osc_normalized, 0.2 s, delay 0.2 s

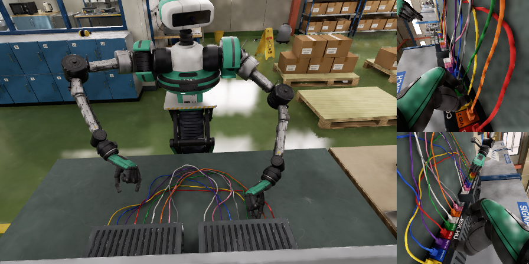R 535 -237 147, 64 0 -76, 1 100 1, 32, tips 15 14 124, 15 79 125, 6 44 74, -10 40 66, -21 39 60. L 609 245 44, 80 -1 -59, 2 100 1, 0, tips 18 -40 125, 17 -54 126, 6 -44 69, -10 -41 62, -21 -40 56. Base. Camera 1079 38 795, -81 0 -59, 2 100 -3

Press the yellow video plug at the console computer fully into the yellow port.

[0.000, 0.000, 0.000, 0.000, 0.000, 0.000, 0.32, 0.000, 0.000, 0.000, 0.000, 0.000, 0.000, 0.000, 0.000, 0.000, 0.000, 0.000, 0.000, 0.000, 0.000, 0.000, 0.015, 0.007, 0.006, 0.000, 0.000, 0.000, 0.99, 0.000, 0.000, 0.000, 0.000, 0.000, 0.000, 0.000, 0.000, 0.000, 0.000, 0.000, 0.000, 0.000, 0.000, 0.000, 0.000, 0.000, 0.000]
